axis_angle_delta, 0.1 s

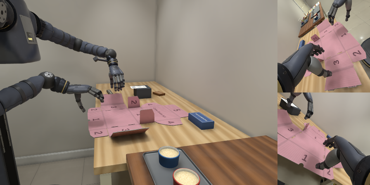R 369 -74 96, 43 4 -90, 89 11 44, 79, tips 15 0 125, 21 94 126, 4 94 125, -12 95 122, -28 96 106. L 493 146 124, -1 -3 -100, -21 98 -3, 80, tips 15 1 125, 21 -94 125, 4 -94 125, -12 -95 122, -28 -96 107. Base. Camera 410 -903 357, 21 95 -25, 98 -22 0

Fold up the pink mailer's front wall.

right position: -0.9 1.8 -0.9; rotation: 0.11 -0.90 -0.42 5.5; gripper: 8.0; thumb: 0.0 0.0 0.0; middle: 0.0 0.0 0.0; ring: 0.0 0.0 0.0; little: 0.0 0.0 0.0
left position: 1.4 -3.4 -0.7; rotation: 0.16 -0.12 -0.98 7.2; gripper: 8.0; thumb: 0.0 0.0 0.0; index: 0.0 -0.1 0.0; ring: 0.0 -0.1 0.0; little: 0.0 -0.1 0.0
